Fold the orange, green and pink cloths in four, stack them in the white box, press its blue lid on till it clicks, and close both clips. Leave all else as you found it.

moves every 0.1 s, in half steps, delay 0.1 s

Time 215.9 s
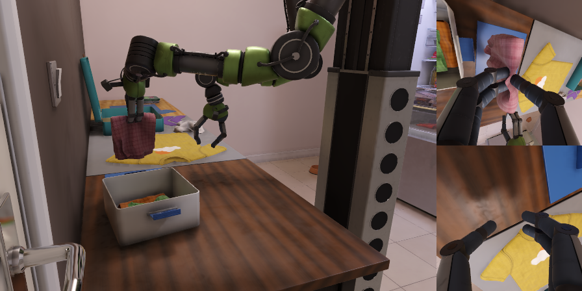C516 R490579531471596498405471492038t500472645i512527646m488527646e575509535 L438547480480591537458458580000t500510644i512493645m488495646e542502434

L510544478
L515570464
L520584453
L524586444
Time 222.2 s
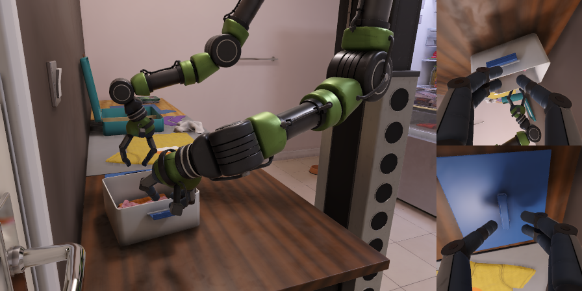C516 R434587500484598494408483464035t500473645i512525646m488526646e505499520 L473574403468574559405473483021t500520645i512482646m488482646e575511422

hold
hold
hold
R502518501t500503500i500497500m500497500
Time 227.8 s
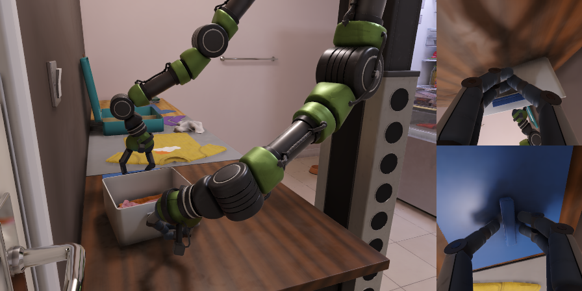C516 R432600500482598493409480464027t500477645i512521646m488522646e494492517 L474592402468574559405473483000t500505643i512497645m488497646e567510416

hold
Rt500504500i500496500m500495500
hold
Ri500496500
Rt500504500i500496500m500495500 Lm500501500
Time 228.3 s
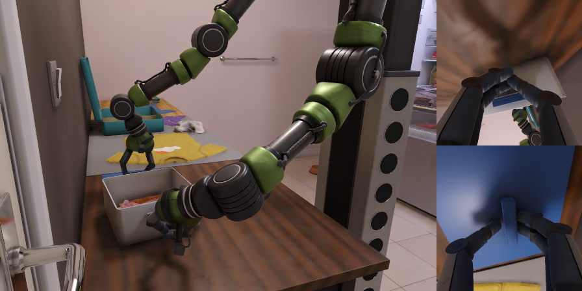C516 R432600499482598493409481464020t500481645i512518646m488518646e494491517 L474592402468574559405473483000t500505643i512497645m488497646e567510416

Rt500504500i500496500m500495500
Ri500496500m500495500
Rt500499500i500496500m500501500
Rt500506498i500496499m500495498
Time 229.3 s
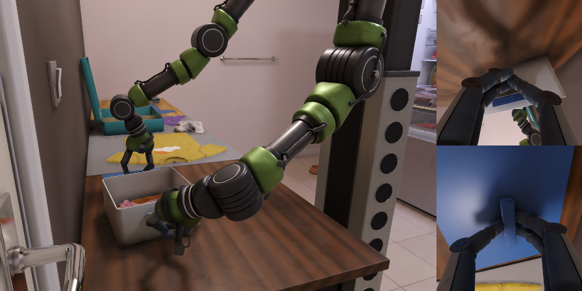C516 R432600499482598493409481464011t500486644i512514646m488514646e494491517 L474592402468574559405473483000t500506643i512497645m488497646e567510416

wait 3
R503494502
Lm500501500
R503494502
hold
hold
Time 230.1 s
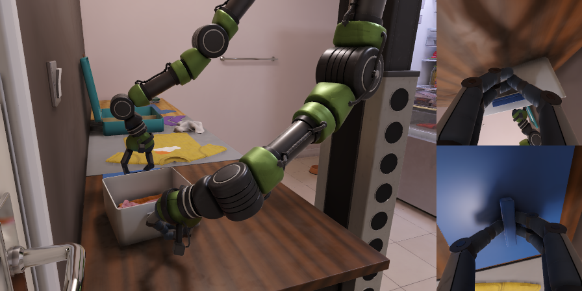C516 R432600500482598493409481464011t500486644i512514646m488514646e494492518 L474592402468574559405473483000t500506643i512497645m488498646e567510416

R502494501 Lt500500501
R502482501
R502466501
R504446501499500504500 Li500501500
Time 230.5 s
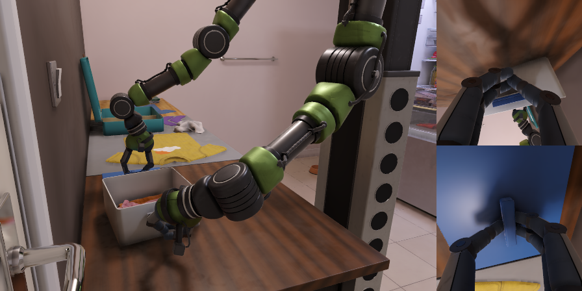C516 R432598500482598493409481464011t500486644i512514646m488514646e497494518 L474592402468574559405473483000t500505644i512497646m488498646e567510416

R504428501496500509500 Lt500501500
R506410502493500517500
R506396502490500522500
R510388492489498527500
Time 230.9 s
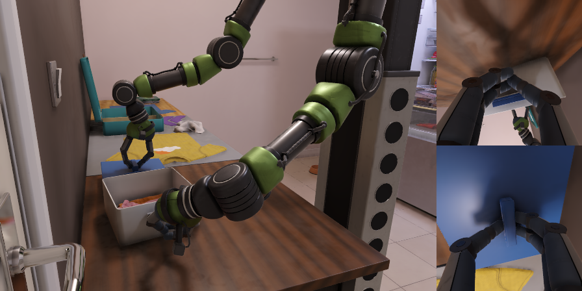C516 R432585500475596490410473465011t500486644i512514646m488514646e510503522 L474592402468574559405473483000t500506644i512498646m488498646e567510416

R515390478488498528500
R528416444489496524500
R540448413490494518500i500479489
R551476389492494512500
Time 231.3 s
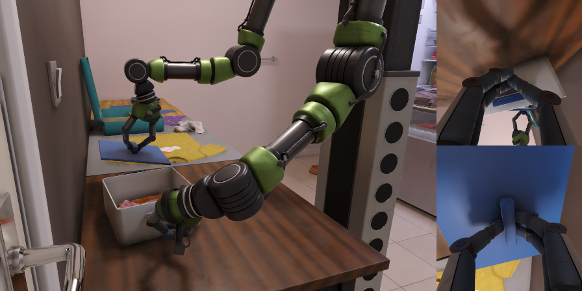C516 R434571494463592484415460466011t500486644i512514646m488514646e521507525 L474592402468574559405473483000t500506644i512498646m488498646e567510416

R553490379493494507500
R555494376495492504500
R555496376497492501500
R554498377501492496500
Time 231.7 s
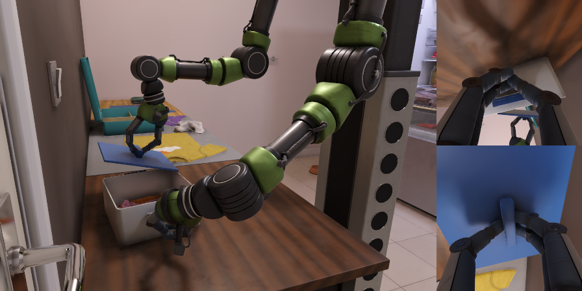C516 R444570472460590480418456463011t500486644i512513646m488514646e526508520 L474592402468574559405473483000t500506644i512498646m488498646e567510416

R552498381504492491500
R547500392507492486500
R542504403508494481500
R535506417510496478500
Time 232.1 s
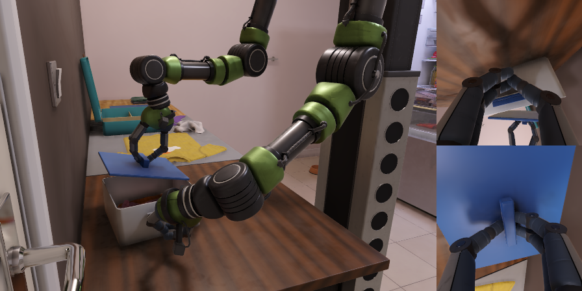C516 R451570454467593482417462459011t500486644i512513646m488513646e522505511 L474592402468574559405473483000t500506644i512498646m488498646e567510416

R528508430514496476500
R524508439514496476500
R522506450515496478500
R515502467
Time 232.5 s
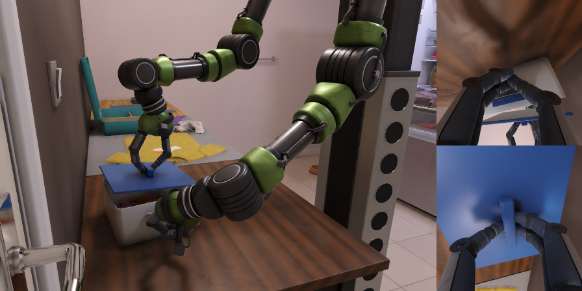C516 R455572443480597489414477455011t500486644i512513646m488514646e514498500 L474592402468574559405473483000t500506644i512498646m488498646e567510416

hold
R505498496
hold
hold
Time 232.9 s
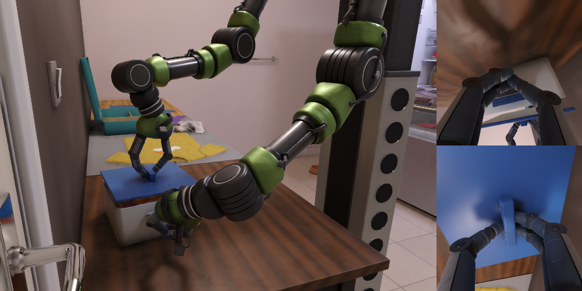C516 R457573440483598491414481454011t500486644i512513646m488514646e512495497 L474592402468574559405473483000t500506644i512498646m488498646e567510416

hold
hold
hold
R501498503
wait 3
R501508506
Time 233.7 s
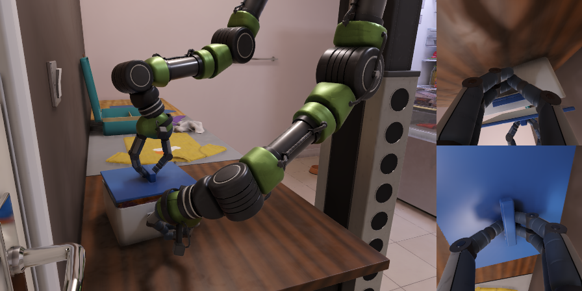C516 R457573441483598491414480454011t500486644i512513646m488514646e512495497 L474592402468574559405473483000t500506644i512498646m488498646e567510416

R502516508
R502520508
R501518506
R502516504
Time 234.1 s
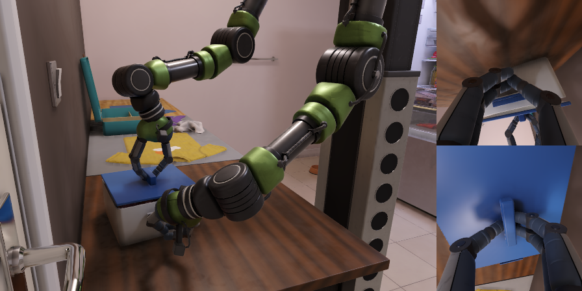C516 R457576441483598491414481454011t500486644i512513646m488514646e511495496 L474592402468574559405473483000t500506644i512498646m488498646e567510416

R502514501
R502518501
R502522501
R502526501t500523488i500478489
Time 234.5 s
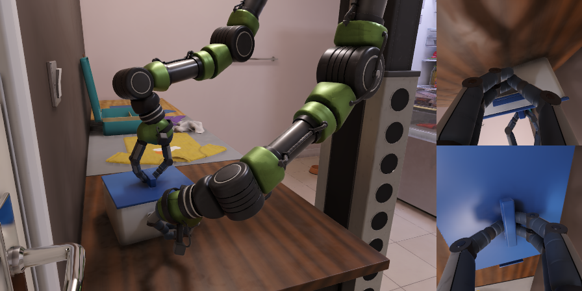C516 R457577441482598491414480454011t500486643i512514645m488514646e511494496 L474592402468574559405472483000t500506644i512498646m488498646e567509416

R501530503t500525487i500480491
R502530504
hold
hold
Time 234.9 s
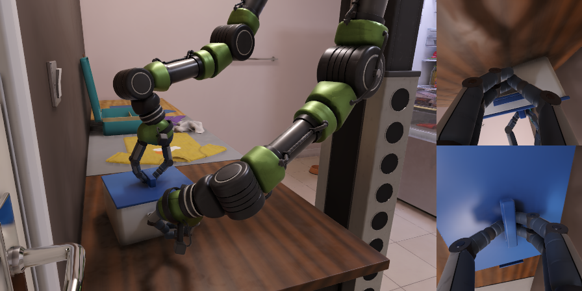C516 R457577441482598490414480454010t500487643i512514645m488514645e510494495 L474592403468574559405472483000t500506644i512498646m488498646e567509416

R502520504
R502510504
R501500503501502498500
R503494502
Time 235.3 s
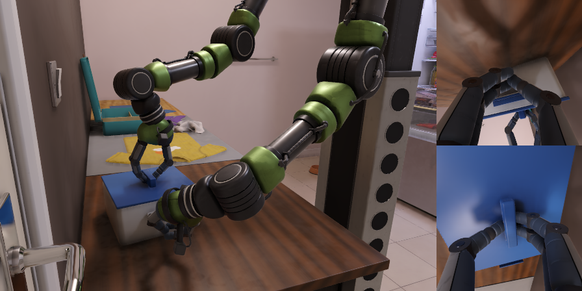C516 R457577441482598491414480454011t500486643i512514645m488514645e511495496 L474592402468574559405473483000t500506644i512498646m488498646e567509416

R503492502
hold
hold
hold
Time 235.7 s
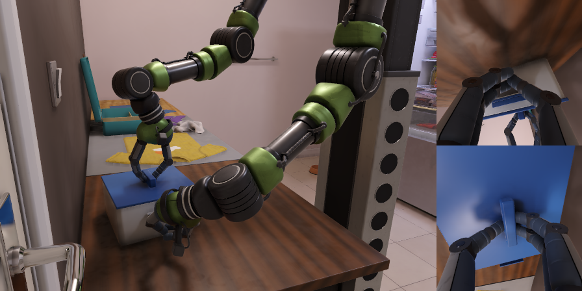C516 R457576441483598491413481454011t500486643i512514645m488514646e511495496 L474593402468574559405473483000t500506644i512498646m488498646e567510416

hold
hold
hold
R499498502t500513494i500489496m500489496
R501500503t500501500i500499500m500499500
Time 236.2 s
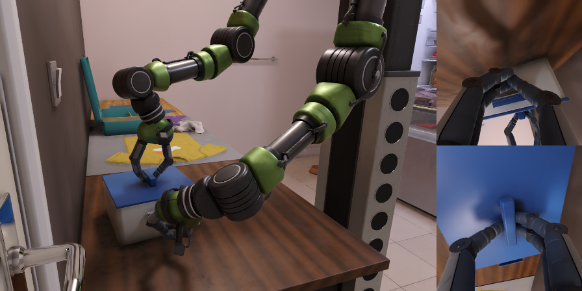C516 R457576441483598491413481454011t500486643i512514645m488514646e511495496 L474592402468574559405473483000t500506644i512498646m488498646e567510416

R501500503t500499500i500501500m500501500
R502498504t500498500i500503500m500503500
R501486506t500497500i500504500m500504500
R499472509
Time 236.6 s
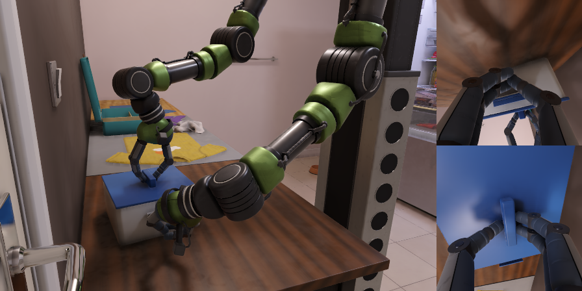C516 R457576441483598491413481454017t500483644i512517646m488517646e511495496 L474592402468574559405473483000t500506644i512498646m488498646e567510416

R497462512t500498500m500503500
R497462512t500498501i500502500m500503500
R499472509t500497501i500502500
Rt500497501i500502500m500502500
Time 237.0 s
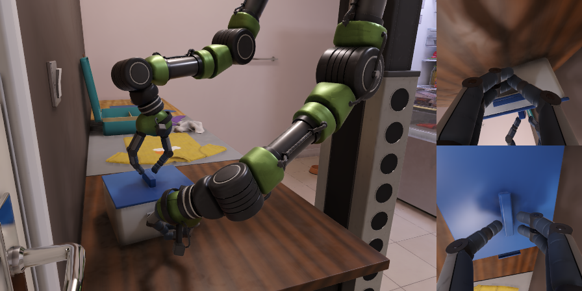C516 R456570443483598491413481454023t500480645i512520646m488521646e512496498 L474592402468574559405473483000t500506644i512498646m488498646e567510416

hold
Rt500498500
hold
Rt500499500
R497498515489504505500t500504500i500496500m500495500
R487498537473510515500
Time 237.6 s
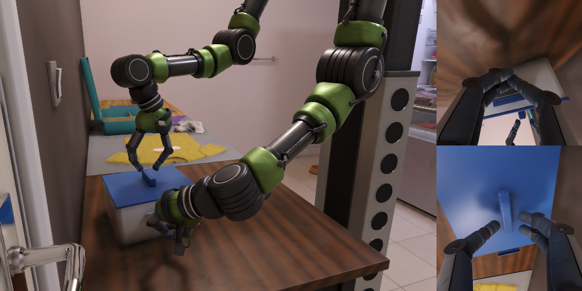C516 R456570443483598491413481454027t500477645i512521646m488522646e513497499 L474592402468574559405473483000t500506644i512498646m488498646e567510416

R474498570456516519500
R460496601444518515500t500504500i500496500m500495500
R447500624441518506500i500496500m500495500 L502496504
R438510637444514493500t500504500m500495500
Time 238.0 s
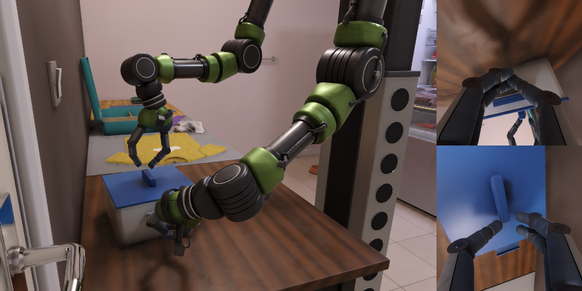C516 R451569453474592470412464468017t500482645i512516646m488516646e522506516 L474592402468574559405473483000t500506644i512498646m488498646e567510416

R437528632454510483500t500504500i500496500m500495500
R442550618466506475500i500496500m500495500
R454570589481502470500t500504500m500495500
R471586557496496471500t500504500i500496500m500495500
